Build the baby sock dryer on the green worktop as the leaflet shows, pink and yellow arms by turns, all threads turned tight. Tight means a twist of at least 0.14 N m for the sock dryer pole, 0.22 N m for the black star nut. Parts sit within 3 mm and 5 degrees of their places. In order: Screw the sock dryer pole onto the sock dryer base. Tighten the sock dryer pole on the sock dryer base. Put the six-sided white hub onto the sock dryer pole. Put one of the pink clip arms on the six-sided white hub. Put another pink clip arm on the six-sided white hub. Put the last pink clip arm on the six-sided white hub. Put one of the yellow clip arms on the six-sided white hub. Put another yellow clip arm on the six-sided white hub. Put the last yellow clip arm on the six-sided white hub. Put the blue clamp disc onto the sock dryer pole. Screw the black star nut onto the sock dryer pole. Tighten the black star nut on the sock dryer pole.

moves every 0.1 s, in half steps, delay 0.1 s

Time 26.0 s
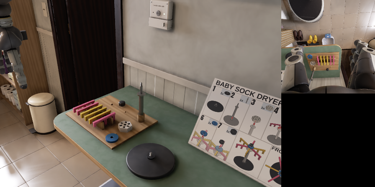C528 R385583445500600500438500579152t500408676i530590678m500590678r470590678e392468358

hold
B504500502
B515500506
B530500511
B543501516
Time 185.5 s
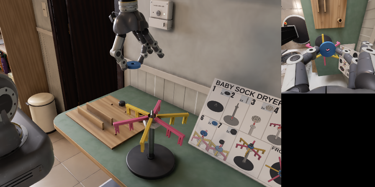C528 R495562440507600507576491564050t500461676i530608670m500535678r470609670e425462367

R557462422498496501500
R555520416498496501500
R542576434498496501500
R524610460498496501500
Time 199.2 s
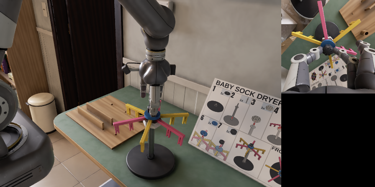C528 R510600419499600502518498598027t500472676i530594676m500523678r470594676e444469380

R499502502500602500500e483502521
R499502502500604500500
R499502502500602500500
R501502502500602500500
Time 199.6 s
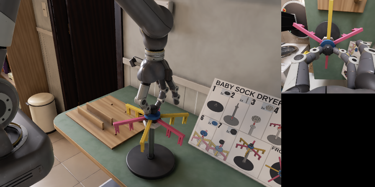C528 R510600419501600502577499564027t500472676i530594676m500523678r470594676e441469383

R501502502500602500500
R499502502502602499500
R501502502502604499500
R501502502500604500500e479510537
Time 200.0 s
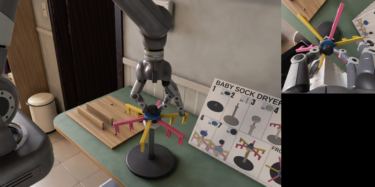C528 R510600419502600501598499479027t500473676i530594676m500523678r470594676e437470388

R501502502500606500500
R501504502500608500500
R501502502500608500500
R501502502500606500500
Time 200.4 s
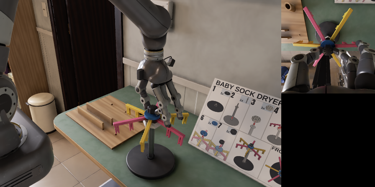C528 R510600418502600500551499414027t500473676i530594676m500523678r470594676e432473397

R501504502500608500500
R501502502498608501500
R501502502498606501500
R501504502500608500500
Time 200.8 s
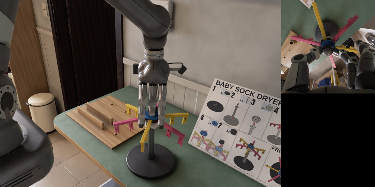C528 R509601419500600498480498402027t500473676i530594676m500523678r470594676e428477404

R500502500500608500500
R502502499500608500500
R500504500500606500500
R500502500500606500500
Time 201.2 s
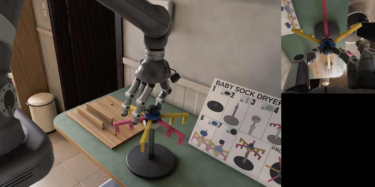C528 R509601419499600499409499458027t500473676i530594676m500523678r470594676e421488419

R500504500498608501500
R500504500498608501500
R500502500500596500500
R500504500500570500500
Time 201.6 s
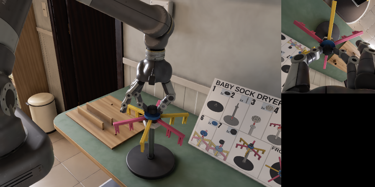C528 R509601419499600499407499536027t500473676i530594676m500523678r470594676e417502431

R500504500501548502500e493554533
R499502498501540502500e491586548
R498502501500540500500e490612555
R498504501500536500500e497616549
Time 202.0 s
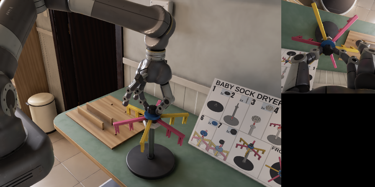C528 R509601419498600500422499563027t500473676i530594676m500523678r470594676e415513437

R500504500501530502500e506602536
R500504500501518502500e507562519
hold
hold
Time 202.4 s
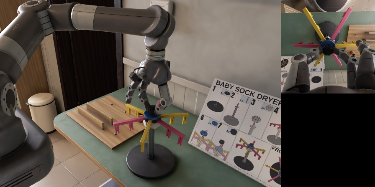C528 R509601419499600500435499576027t500472676i530594676m500523677r470594676e415533445

Rt500511497m500485495e501508502
R498502501500496500500t500504499m500495499e501516504
Rt500499500m500501500e501510502
R498504501501492502500t500498500m500502500
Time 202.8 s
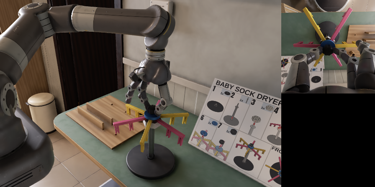C528 R509601419499600500434499575029t500471676i530594676m500524678r470594676e415535445

R500502500501468502500t500497500m500503500
R500500500501440502500t500496500m500504500
R500498500502416499500t500495500i500514493m500505500r500514492
R499498498502400499500i500517491m500505500r500520489
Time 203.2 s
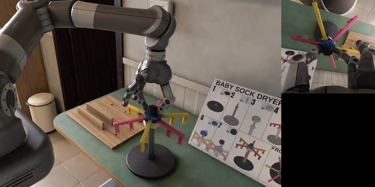C528 R509601419498600500409498541038t500467676i530596675m500528678r470596675e415526443

R499498498500392500500t500499500i500521488m500503500r500522487
R502496499501392502500i500518488r500514491
R502496501501392502500t500501500i500513490r500512491
R500498500500392500500i500508493
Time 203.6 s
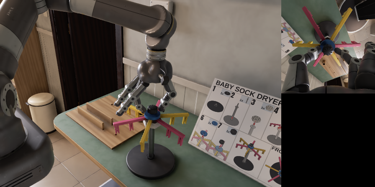C528 R509600419497600499409496459042t500466676i530620661m500531678r470618662e417509435

R499498498500394500500r500506495
R500498500500394500500
R502498499500392500500
R500498500499392498500i500501499
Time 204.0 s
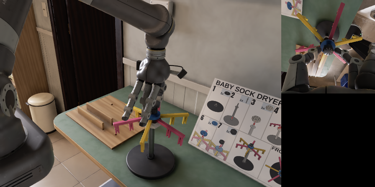C528 R509600419498600497460496409042t500466676i530624657m500531678r470624658e418498428

R499498498499394498500
R499500498500394500500
R500500500500392500500
R500498500500392500500e520456447
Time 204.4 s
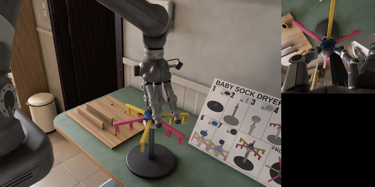C528 R510600419501600497541496409042t500466676i530625657m500531678r470624657e422485415

R500498500500394500500
R500500500500394500500
R500500500500394500500
R499498498500392500500
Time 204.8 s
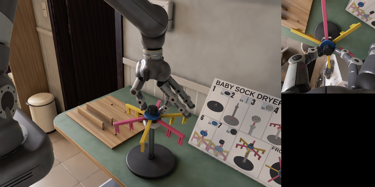C528 R510600419503600499595496470042t500466676i530625657m500531678r470624657e428476403

R500498500500392500500
R500500500502394499500e523486462
R500500500500396500500
R500500500500396500500
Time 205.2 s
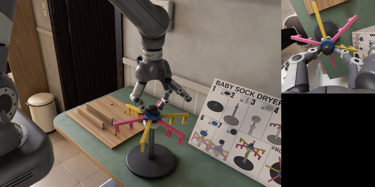C528 R510600419503600502580496560042t500466676i530625657m500531678r470624657e434470390

R500500500500400500500
R500500500500402500500
R500498500500402500500
R500498500500402500500
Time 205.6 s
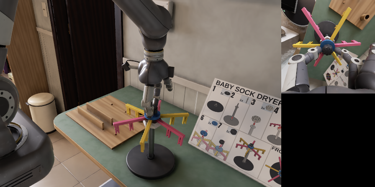C528 R509600419501600504515496599042t500466676i530625657m500531678r470624657e439469384

R500500500501402502500
R500500500501400502500e514502492
R502500499500398500500
R500500500500398500500
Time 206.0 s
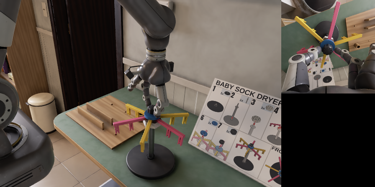C528 R509600419498600503449496586042t500466676i530625657m500531678r470624657e442469382

R499500498500400500500
R500500500500406500500
R500500500500420500500
R500500500500444500500
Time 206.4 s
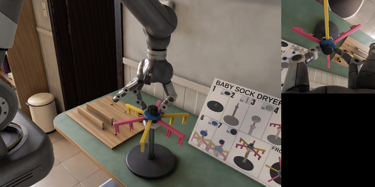C528 R509600419496600501404496528042t500466676i530625657m500531678r470624657e445469379

R500500500500468500500
R500500500500488500500
hold
hold
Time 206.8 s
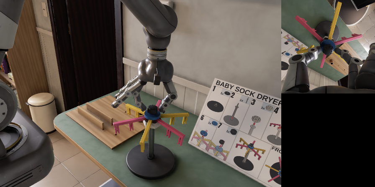C528 R509600419496600500400496507042t500466676i530625657m500531678r470624657e446469378

Rt500505500m500495500
R500500500500502500500
Rt500505500
R500500500500502500500t500505500m500495500
R499500498500504500500t500505500m500495500
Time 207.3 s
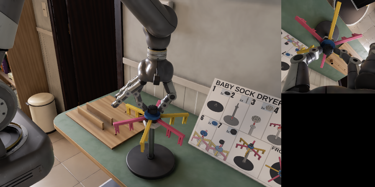C528 R509600419496600500400496509032t500471676i530625657m500526678r470624657e446469379

R499500498500508500500t500501500m500499500
R500500500500530500500t500505498i500498502m500493497r500498502
R500500500500558500500t500510496i500494505m500485494r500494505
R500500500500582500500t500514495i500493506m500479492r500493506e487500514
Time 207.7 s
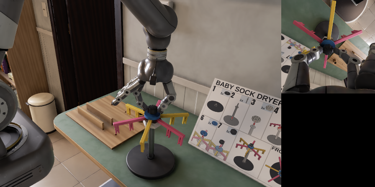C528 R509600419496600501406496533029t500472676i530623658m500525678r470623659e445469379

R500500500500596500500i500492506r500493506
R498500501500602500500i500492506r500492506
R500498500500604500500t500513496i500492506r500492506
R500498500500602500500i500492505r500492506
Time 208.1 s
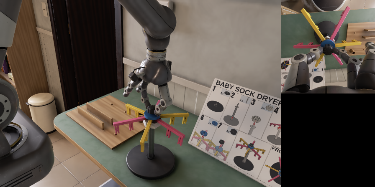C528 R509600419498600503447496585028t500473676i530615665m500524677r470615665e443469381

R498500501500598500500i500492505r500492505
R500500500500598500500i500492505e480502518
R501500502500598500500i500492505r500497502
R499500502500600500500i500492505r500496502
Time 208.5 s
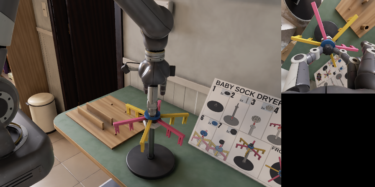C528 R510600419501600504530496595028t500473676i530604672m500524677r470606671e438469386

R500500500500602500500i500491504r500495502
R501500502500602500500r500497501e477506529
R501500502500602500500i500495502r500496502
R501500502500604500500r500495503
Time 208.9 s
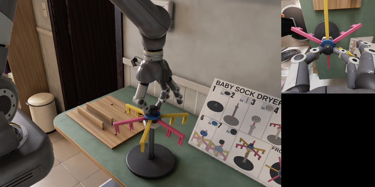C528 R510600419503600502589496545028t500473676i530595676m500524677r470602673e434471392

R501500502500606500500
R501500502500606500500e470520548
R501500502500606500500
R501500502500608500500
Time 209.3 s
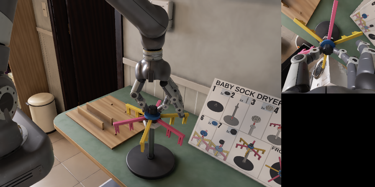C528 R510600419503600499597497475028t500473676i530594676m500524677r470597676e430474399

R500500500500608500500
R500500500500608500500
R501500502498608501500e473550566
R501500502498608501500
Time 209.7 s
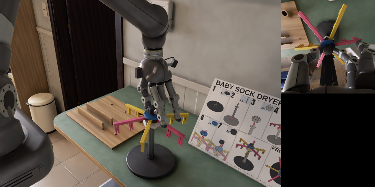C528 R509600419501600497536496407028t500473676i530594676m500524677r470596676e422484414

R500500500500608500500
R502500499500608500500
R502500499500608500500
R500500500500608500500
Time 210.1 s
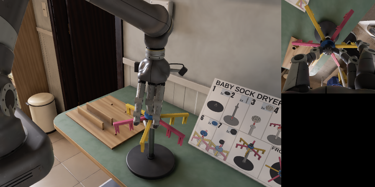C528 R509600419498600497454496411028t500473676i530594676m500524677r470596676e418497427

R500500500500608500500
R500500500500608500500
R500500500500606500500
R499500498501608502500
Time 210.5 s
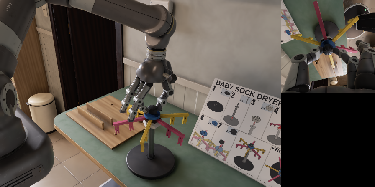C528 R509600419497600499407497465028t500473676i530594676m500524677r470596676e417508434

R500500500501608502500
R500500500500604500500
R500500500500596500500
R500500500500582500500e503564520
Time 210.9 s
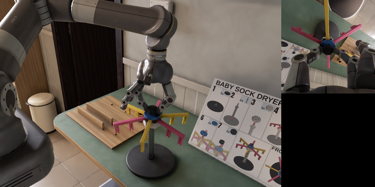C528 R509600419497600502414497552028t500473676i530594676m500524677r470596676e416527443

R500500500501560502500e503562518
R498500501501536502500e506554513
hold
R500500500500502500500
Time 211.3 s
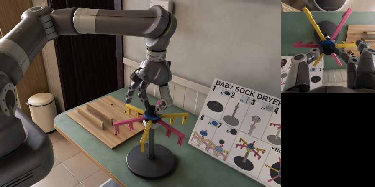C528 R510601419498600503435496576028t500473676i530594676m500524677r470596676e417537446

hold
hold
Rt500509497m500487496r500500499e501506502
R498500501500498500500t500502499m500497499r500500499e501510502
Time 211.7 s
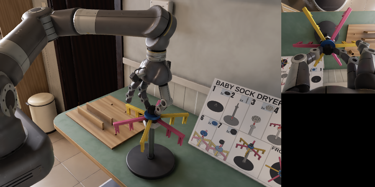C528 R510600419498600503435496576028t500473676i530594676m500524677r470596676e417539446

Rt500499500m500501500r500501500e502510501
R500500500500492500500t500498500m500503500r500501500
R500500500500468500500t500497500m500504500
R500500500500440500500t500496500i500504498m500505500r500503499
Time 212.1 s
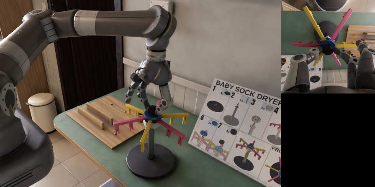C528 R509601419497600502426496567033t500470676i530594676m500526678r470597676e417538446

R500500500500416500500t500496500i500515492r500515491
R500498500500400500500i500520489r500516490
R499498498500394500500i500520488m500502500r500514491
R499500498500392500500i500516488r500514490
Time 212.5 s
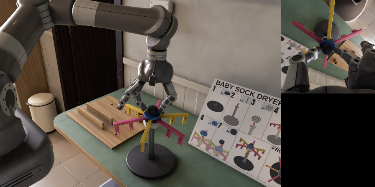C528 R509601419496600501401496511040t500467676i530610668m500530678r470610668e417527443

R500500500500392500500i500511491r500512491
R500498500499392498500i500507494r500508493
R500498500499392498500i500504497r500504496
R500498500500394500500r500503497
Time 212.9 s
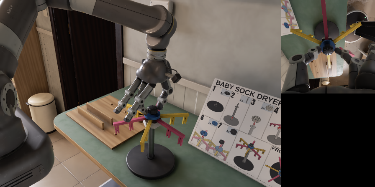C528 R509601419497600497433496426042t500466676i530624657m500531678r470621660e417507434

R500500500500392500500r500503497
R501500498500392500500r500503497
R499498498500394500500r500503497
R500498500499394498500r500503497
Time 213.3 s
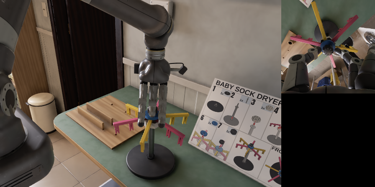C528 R510601419499600496501496400042t500466676i530624657m500531678r470620661e418496426

R500500500501392498500r500503497e514446446
R500500500500392500500
R500498500500394500500r500503497
R500498500500394500500r500507494
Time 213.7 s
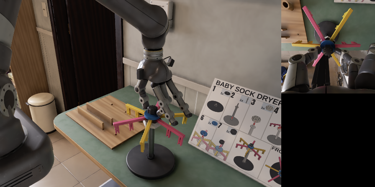C528 R510601419503600497575496434042t500466676i530624657m500531678r470618663e422483414

R499498498500394500500
R500500500500392500500
R500500500500392500500e528476451
R500498500500394500500
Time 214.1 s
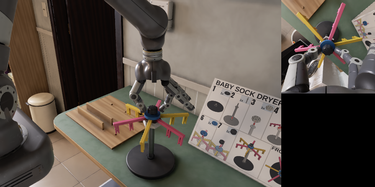C528 R510601419504600501597496523042t500466676i530624657m500531678r470625657e430473398

R500498500500396500500
R500500500500396500500
R500500500500398500500
R500500500500398500500e521494478
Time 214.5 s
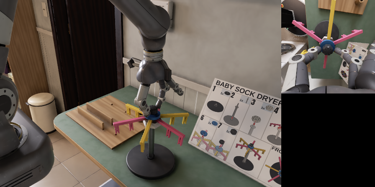C528 R510601419503600503559496581042t500466676i530624657m500531678r470625657e435470391

R500500500501398502500
R500500500501398502500
R500500500500398500500
R499500498500398500500
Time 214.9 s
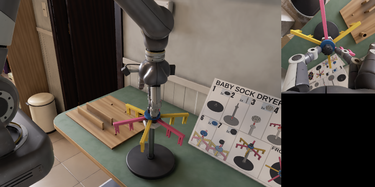C528 R510601419499600504483496598042t500466676i530624657m500531678r470625657e440469385

R500498500500398500500e514500490
R500500500500398500500
R500500500500402500500
R502500499500408500500
